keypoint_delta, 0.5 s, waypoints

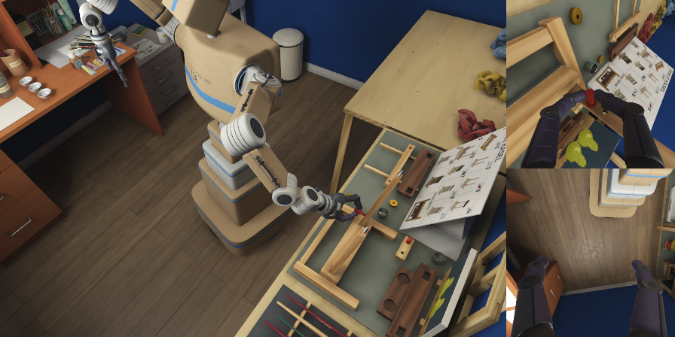R -571 768 1083, 0 100 0, 63 0 -78, 126, tips 0 -74 146, 0 74 147. L 275 971 570, 77 61 20, 49 -76 43, 8, tips 0 12 145, 0 -13 146. Base. Camera 1100, -5 79 62, 100 6 0

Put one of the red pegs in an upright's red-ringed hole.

R500500500 L513501491496507496503495503t500487494i500520490 B500500500
